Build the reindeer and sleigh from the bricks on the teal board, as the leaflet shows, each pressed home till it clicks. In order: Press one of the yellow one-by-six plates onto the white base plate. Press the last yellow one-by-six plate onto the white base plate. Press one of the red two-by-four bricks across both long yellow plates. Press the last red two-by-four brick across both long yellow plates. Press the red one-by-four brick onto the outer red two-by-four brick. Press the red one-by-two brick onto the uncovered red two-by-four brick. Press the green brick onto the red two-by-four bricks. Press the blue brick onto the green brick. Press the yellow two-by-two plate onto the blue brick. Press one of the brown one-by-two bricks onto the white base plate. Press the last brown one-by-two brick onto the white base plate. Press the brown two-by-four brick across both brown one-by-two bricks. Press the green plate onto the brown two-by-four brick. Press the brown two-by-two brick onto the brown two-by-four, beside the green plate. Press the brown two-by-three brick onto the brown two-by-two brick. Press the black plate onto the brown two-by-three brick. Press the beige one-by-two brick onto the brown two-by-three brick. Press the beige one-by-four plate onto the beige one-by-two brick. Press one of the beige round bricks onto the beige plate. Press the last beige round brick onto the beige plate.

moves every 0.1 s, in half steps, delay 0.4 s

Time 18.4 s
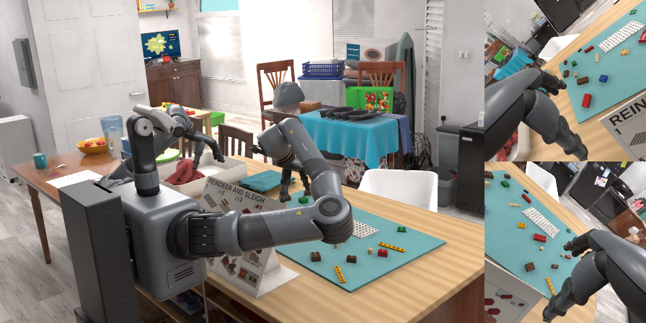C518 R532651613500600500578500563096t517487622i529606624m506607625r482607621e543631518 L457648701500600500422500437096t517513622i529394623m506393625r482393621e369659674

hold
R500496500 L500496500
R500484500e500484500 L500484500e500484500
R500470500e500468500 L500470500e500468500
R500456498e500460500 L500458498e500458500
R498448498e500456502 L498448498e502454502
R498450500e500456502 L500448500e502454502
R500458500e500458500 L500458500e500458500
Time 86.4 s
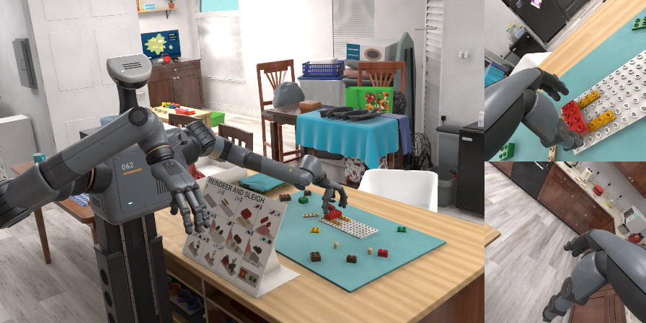C518 R461622514500600500562500422096t517487622i529606623m506607625r482607621e366602504 L576705711500600500417500444072t516498623i528409624m506409625r487460566e466642716

L500500502
hold
hold
B494500500
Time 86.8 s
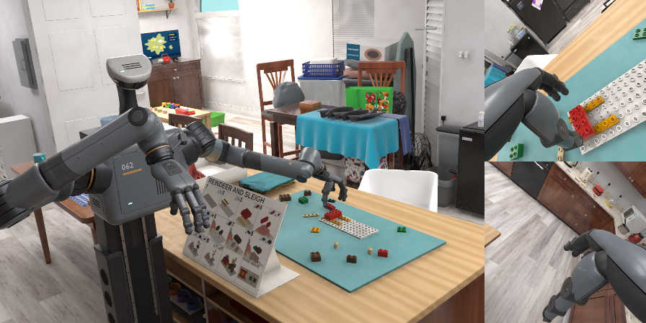C518 R461622514500600500562500422096t517487622i529606623m506607625r482607621e366602504 L575700711500600500417500444072t516498623i528409624m506409625r487460566e465643716

B482500500
B470500501
B460500502
B451500502
B443500502
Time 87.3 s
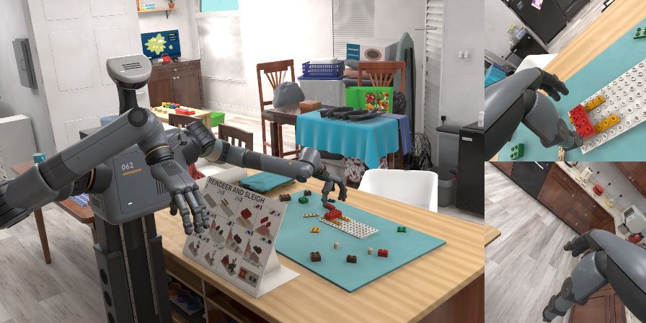C518 R459623515500600501562501421096t517487622i529606623m506607625r482607621e363602506 L574700713499600501417500445072t516498623i528409624m506409625r487460566e464643719

B439500502
B437500502
B438500502
B440500501
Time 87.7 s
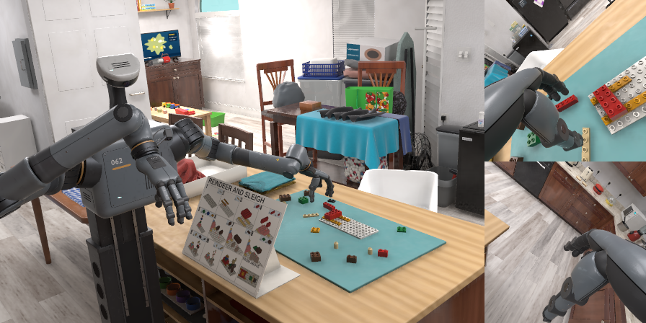C518 R445622533500600501562500422096t517487622i529606623m506607625r482607621e350602523 L560700730500600500417500445072t516498623i528409624m506409625r487460566e450643735

B445500501
B453500500
B463500500
R505502494 L503500494500500500500 B475500500
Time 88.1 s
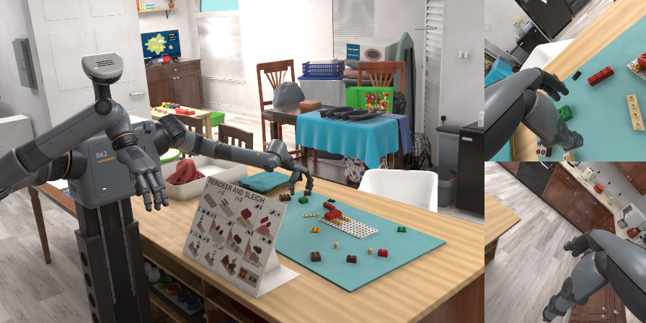C518 R430622552500600500562500422096t517487622i529606623m506607625r482607621e338602539 L545700750500600500417500444072t516498623i528409624m506409625r487460566e437643752

B486500500
hold
hold
hold
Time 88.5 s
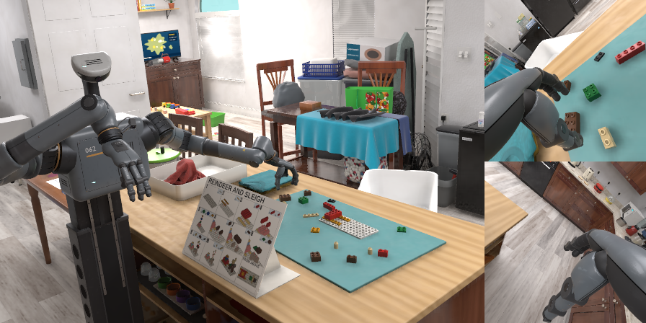C518 R417621569500600500562500422096t517487622i529606623m506607625r482607621e323602557 L531700767500600499417500444072t516498623i528409624m506409625r487460566e422643770

L500500500
hold
hold
hold
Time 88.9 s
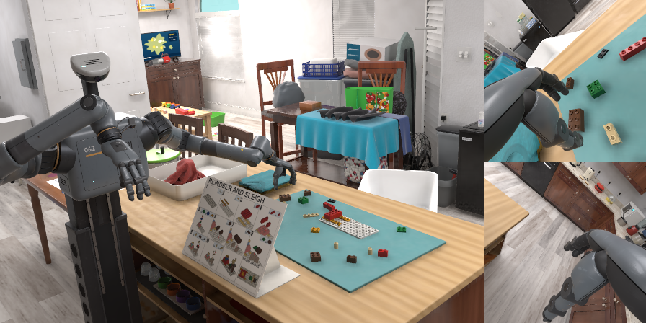C518 R418622568500600501563500422096t517487622i529606623m506607625r482607621e323602558 L531700767500600500417500444072t516498623i528409624m506409625r487460566e421643771

hold
hold
hold
L491490493500504500500t500502500i500497500m500497500e488510497
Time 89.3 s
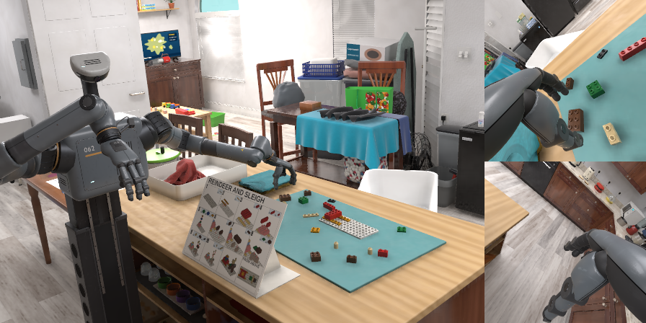C518 R417622569500600500562500422096t517487622i529606623m506607625r482607621e322602558 L531700767500600500417500444072t516498623i528409624m506409625r487460566e421643771

L480484482500510500500e475524492
L463486466500516500500e459534488
L448490455500520500500e447530487
L437498446500524502500e436536480
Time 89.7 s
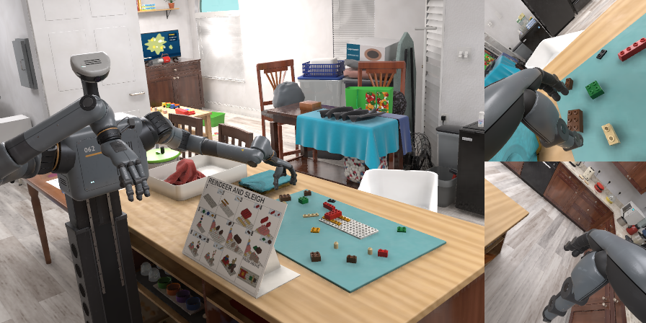C518 R417622569500600500562500422096t517487622i529606623m506607625r482607621e322602558 L531699766500600500416500445073t516498623i528409625m506409625r487460566e420644771

L432504439500528502500e431546467
L428508435500528500500e427544461
L428510435500528500500e429524469
L428516435500530502500e433490489
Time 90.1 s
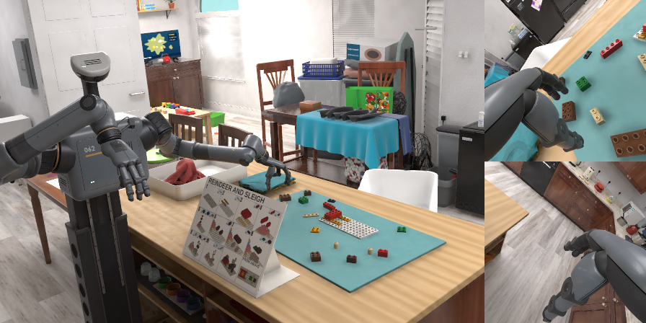C518 R417622569500600500562500422096t517487622i529606623m506607625r482607621e322602558 L520697757500600500409500458077t516500623i528407624m506406625r487460566e408651767

L430518437500530502500e438474500
L432522439500528502500
L437524446498526502500
L448524453498522502500
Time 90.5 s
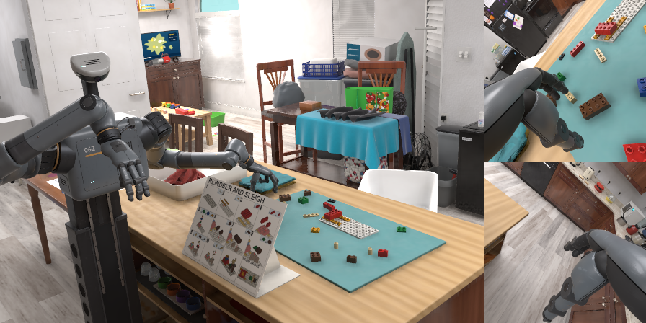C518 R417622569500600500562500422096t517487622i529606623m506607625r482607621e322602558 L506699744501600500403501476077t516500623i528407624m506406625r487460566e396657761

L459524464500518502500
L474522477500512502500
L485520487498508502500
L492514495
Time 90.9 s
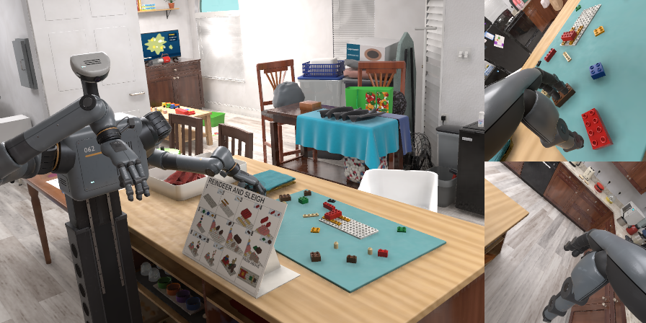C518 R417622569500600500562500422096t517487622i529606623m506607625r482607621e322602558 L491704730500600500400500499077t516500623i528407624m506406625r487460566e381652759

hold
L500500500
hold
L500502500
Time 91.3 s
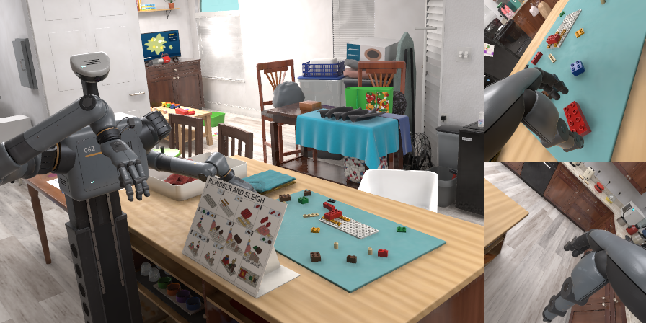C518 R417622569500600500562500422096t517487622i529606623m506607625r482607621e322602558 L487708726500600500400500505077t516500623i528407624m506406625r487460566e378651758

L504516500500502498500
L506530503
L504534502
L500528500
L500516500
hold
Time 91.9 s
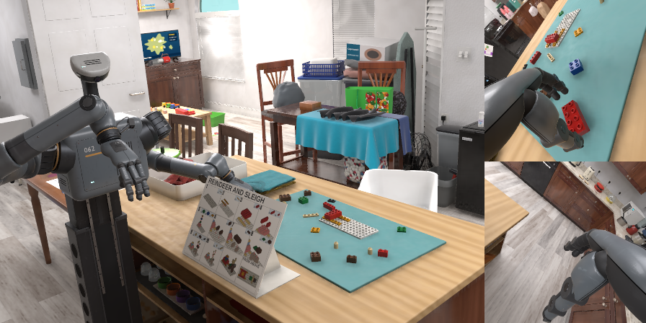C518 R417622569500600500562500422096t517487622i529606623m506607625r482607621e322602558 L487709726500600500400500506077t516500623i528407624m506406625r487460566e378651758

hold
hold
L500500500
hold
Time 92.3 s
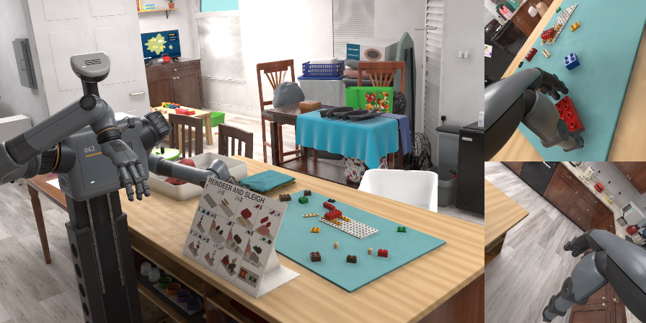C518 R417622569500600500562500422096t517487622i529606623m506607625r482607621e322602558 L487715727500600500400500506077t516500623i528407624m506406625r487460566e378654756

hold
L500500502
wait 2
L500500500
Lt500496500i500504500m500503500
L500500500500502500500t500493500i499506500m500505500
Li499506500m500505500
Lt500494500i499506500m500505500
Lt500494500i499506500m500505500
Li499506500m500505500
Lt501500500i500500501m500505500
